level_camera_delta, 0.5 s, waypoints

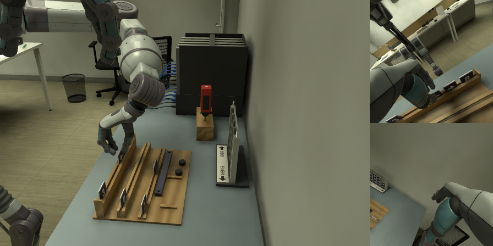R -171 94 398, 0 100 0, 100 0 -8, 119, tips 21 -14 152, 30 130 154, 6 130 155. L -224 545 840, 0 100 0, 100 0 -10, 14, tips 21 -41 153, 30 -75 155, 6 -75 155. Base. Camera 1433, 0 47 88, 100 0 0

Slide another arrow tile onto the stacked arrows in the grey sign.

R500500500t500500500i500500500m500500500 L500517500500500500489t500495500i500508500m500506500 B500500500
